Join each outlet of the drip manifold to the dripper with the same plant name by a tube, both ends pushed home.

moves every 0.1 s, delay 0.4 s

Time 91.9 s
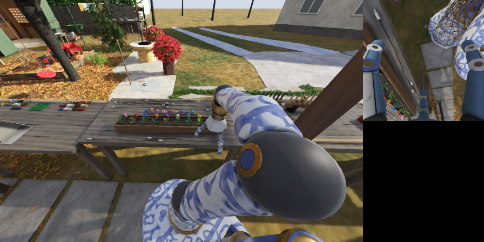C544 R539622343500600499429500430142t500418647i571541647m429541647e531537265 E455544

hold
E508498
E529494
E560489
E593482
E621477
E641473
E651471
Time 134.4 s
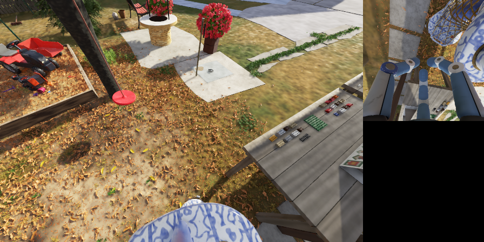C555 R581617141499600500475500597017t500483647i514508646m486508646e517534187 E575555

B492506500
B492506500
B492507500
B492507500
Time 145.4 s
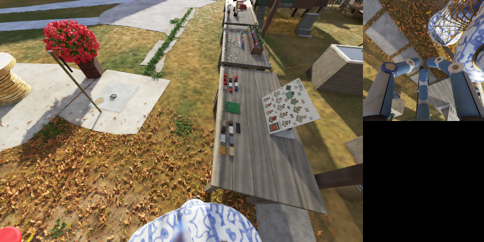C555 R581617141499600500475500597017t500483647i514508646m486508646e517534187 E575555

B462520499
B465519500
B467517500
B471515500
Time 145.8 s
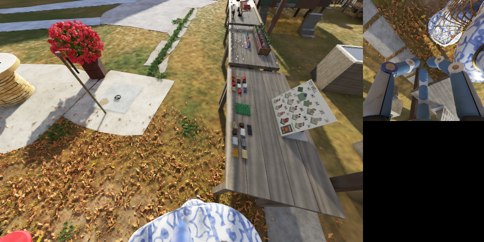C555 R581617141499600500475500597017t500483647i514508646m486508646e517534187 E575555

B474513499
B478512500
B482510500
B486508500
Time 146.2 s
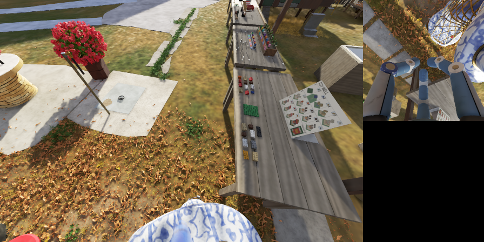C555 R581617141499600500475500597017t500483647i514508646m486508646e517533186 E575555

B489505500
B493503500
hold
B500503499
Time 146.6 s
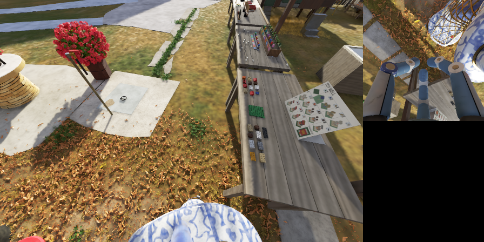C555 R581617141499600500475500597017t500483647i514508646m486508646e518534187 E575555

B501506498
B501509496
B501513495
B501517494
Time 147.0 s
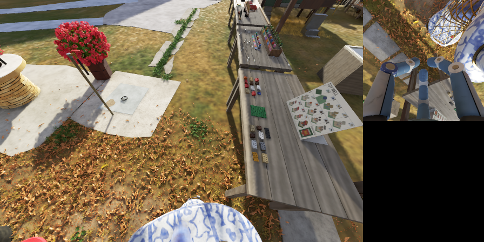C555 R581617141499600500475500597017t500483647i514508646m486508646e518534187 E575555

B501521492
B501525490
B501528489
B502532488
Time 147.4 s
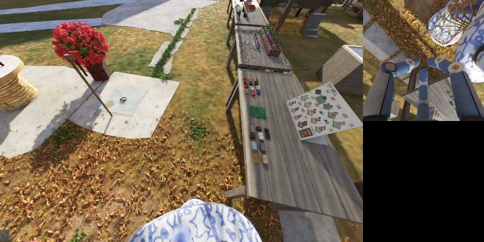C555 R581617141499600500475500597017t500483647i514508646m486508646e517534187 E575555

B503535487
B503538486
B502540485
B503543483
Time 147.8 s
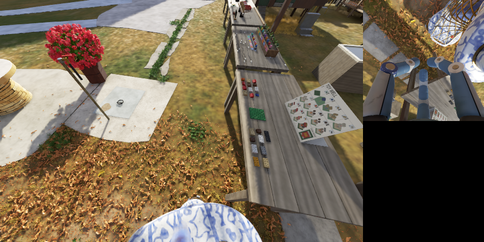C555 R581617141499600500475500597017t500483647i514508646m486508646e517534187 E575555

B503546482
B503549482
B503551481
B504552480
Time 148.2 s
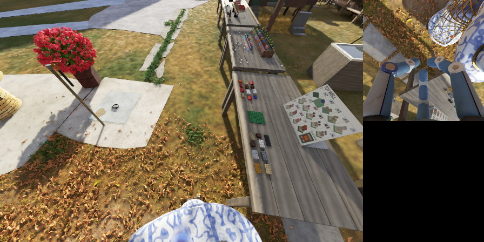C555 R581617141499600500475500597017t500483647i514508646m486508646e517534187 E575555

B504554479
B504556479
B504557478
B504557478
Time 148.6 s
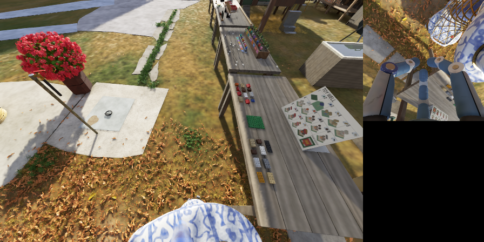C555 R581617141499600500475500597017t500483647i514508646m486508646e518534187 E575555

B505558478
B505558478
B504558478
B504558478
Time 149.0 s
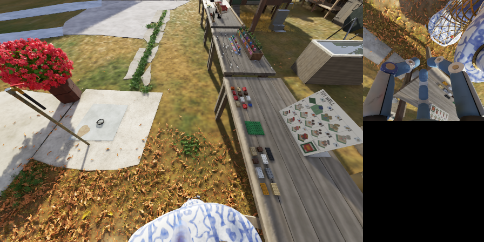C555 R581617141499600500475500597017t500483647i514508646m486508646e518533186 E575555

B504558478
B504557478
B504556479
B504555479
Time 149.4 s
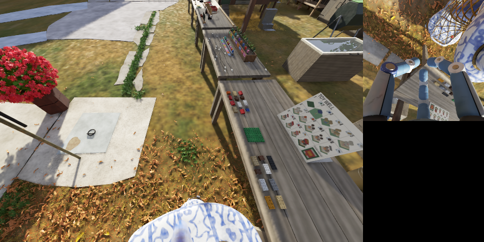C555 R581617141499600500475500597017t500483647i514508646m486508646e517534187 E575555

B504554480
B504551480
B503549481
B503547482
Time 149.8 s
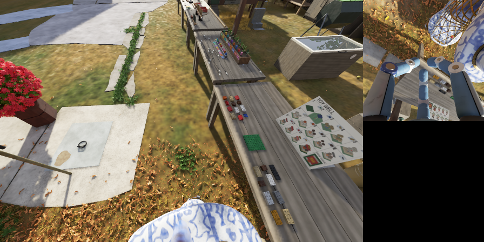C555 R581617141499600500475500597017t500483647i514508646m486508646e517534187 E575555

B503545483
B503542484
B503539485
B502537486
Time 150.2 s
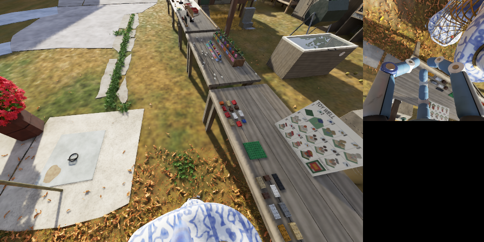C555 R581617141499600500475500597017t500483647i514508646m486508646e517534187 E575555

B502534487
B502530489
B502526490
B501522491
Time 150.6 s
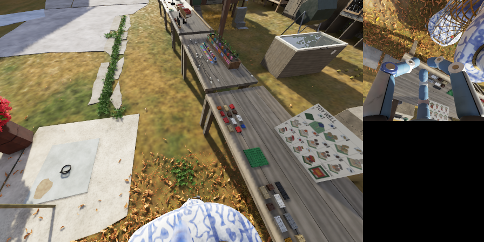C555 R581617141499600500475500597017t500483647i514508646m486508646e517534187 E575555

B501519493
B501515495
B501512496
B500508497
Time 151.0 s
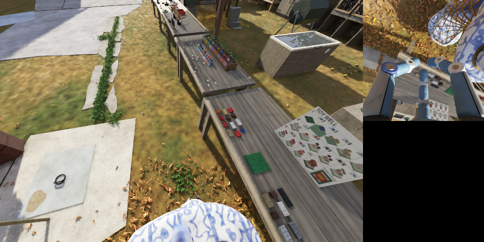C555 R581617141499600500475500597017t500483647i514508646m486508646e517534187 E575555

hold
B500501499
B500502500
B500504500
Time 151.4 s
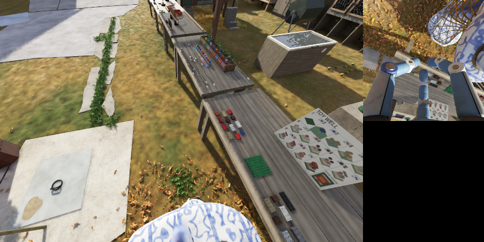C555 R581617141499600500475500597017t500483647i514508646m486508646e517534187 E575555

B500506500
B500509500
B500511500
B500513500
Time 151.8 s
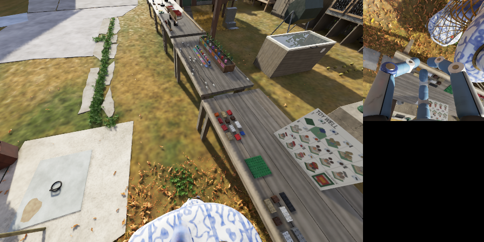C555 R581617141499600500475500597017t500483647i514508646m486508646e517534187 E575555

B500514500
B500516500
B501519500
B501521500
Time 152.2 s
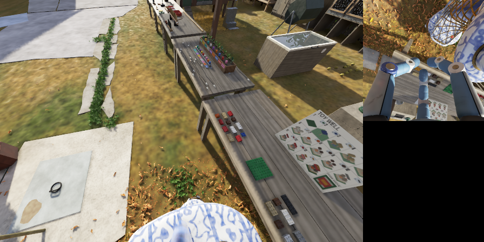C555 R581617141499600500475500597017t500483647i514508646m486508646e517534188 E575555

B500523500
B500524500
B500526500
B500528500
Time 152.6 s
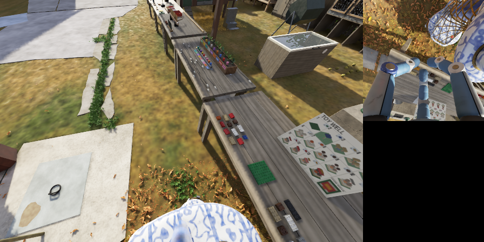C555 R581617141499600500475500597017t500483647i514508646m486508646e517534187 E575555

B500530500
B500532500
B500533500
B500535500
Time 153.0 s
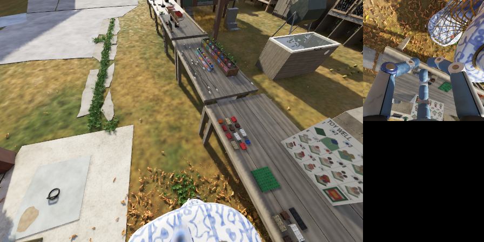C555 R581617141499600500475500597017t500483647i514508646m486508646e517534187 E575555

B501537500
B501538500
B500539500
B500541500
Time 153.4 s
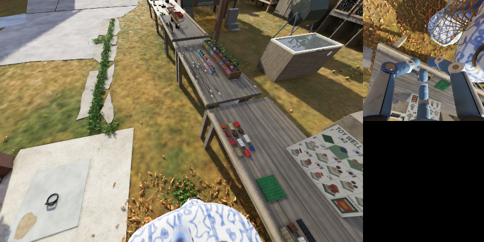C555 R581617141499600500475500597017t500483647i514508646m486508646e517534189 E575555

B500543500
B500545500
B500546500
B501546500
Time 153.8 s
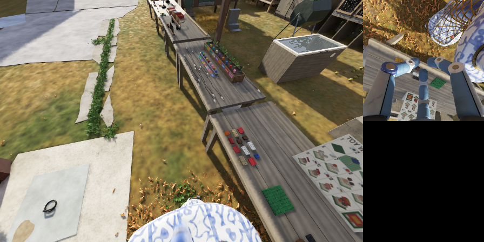C555 R581617141499600500475500597017t500483647i514508646m486508646e517534187 E575555

B501548500
B500550500
B500551500
B500551500
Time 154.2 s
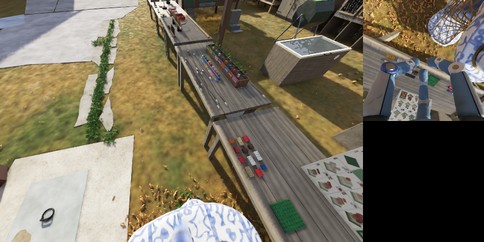C555 R581617141499600500475500597017t500483647i514508646m486508646e517534187 E575555

B501552500
B501553500
B500554500
B500555500
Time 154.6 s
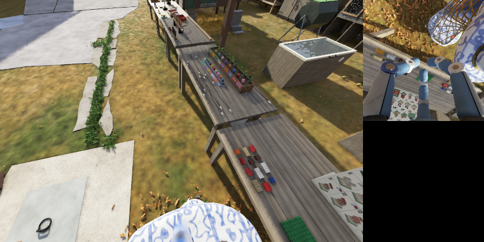C555 R581617141499600500475500597017t500483647i514508646m486508646e518533187 E575555

B500556500
B500556500
B500557500
B501558500
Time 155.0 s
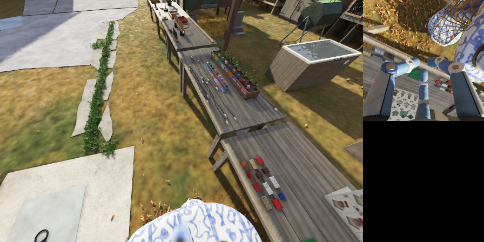C555 R581617141499600500475500597017t500483647i514508646m486508646e516534190 E575555

B501558500
B501557500
B500558500
B500559500
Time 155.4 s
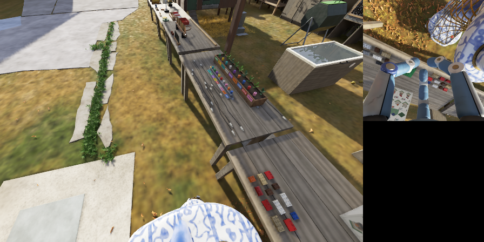C555 R581617141499600500475500597017t500483647i514508646m486508646e517534190 E575555

B500559501
B500559501
B501560500
B501559499
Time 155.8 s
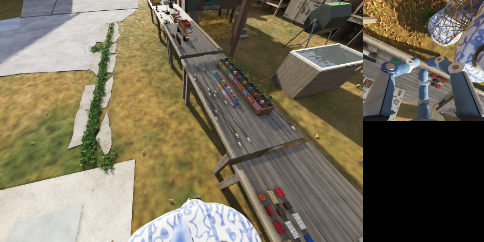C555 R581617141499600500475500597017t500483647i514508646m486508646e517534187 E575555

B500559500
B500558500
B501558500
B501558500
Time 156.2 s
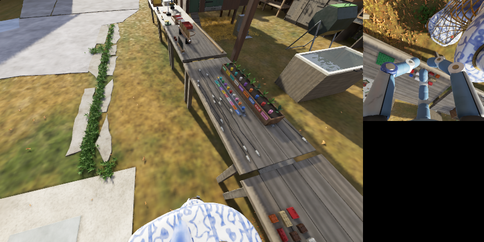C555 R581617141499600500475500597017t500483647i514508646m486508646e517534190 E575555

B500557500
B500557500
B500556500
B500556500
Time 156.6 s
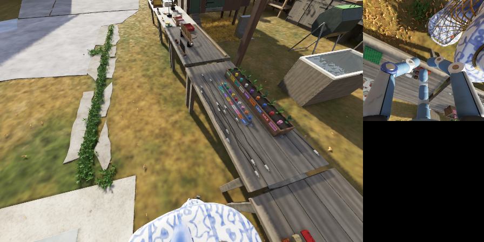C555 R581617141499600500475500597017t500483647i514508646m486508646e518534187 E575555

B500555500
B501555500
B501554500
B500552500
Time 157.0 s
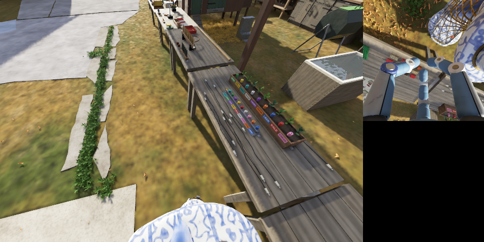C555 R581617141499600500475500597017t500483647i514508646m486508646e517534187 E575555

B500551500
B500551500
B501549500
B501548500
